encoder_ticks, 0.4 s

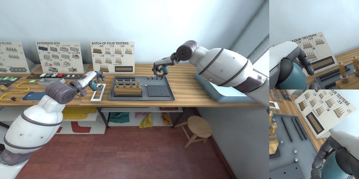R joints 96 51 -62 104 72 -65 8, 778 -177 139, 1 1 -100, 77 64 1, 0, tips 24 47 133, 28 66 136, 9 55 83. L joints 39 42 -7 128 37 -51 32, 703 218 134, 45 -39 -80, -85 7 -51, 10, tips 24 -36 133, 26 -80 135, 9 -54 92. Torso joints 392. Base. Head 0 45. Camera 231 0 545, 71 0 -71, 0 -100 0
3146,2633,1343,3231,2871,1313,2143,0,24,47,133,28,66,136,9,55,83,2489,2527,1970,3503,2470,1472,2411,10,24,-36,133,26,-80,135,9,-54,92,392,0,0,2048,2048,2560

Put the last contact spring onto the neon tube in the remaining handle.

3198,2559,1328,3282,2829,1245,2269,0,25,50,132,28,63,134,9,55,83,2488,2527,1969,3502,2470,1474,2410,10,24,-36,133,26,-80,135,8,-54,92,393,0,0,2048,2048,2560
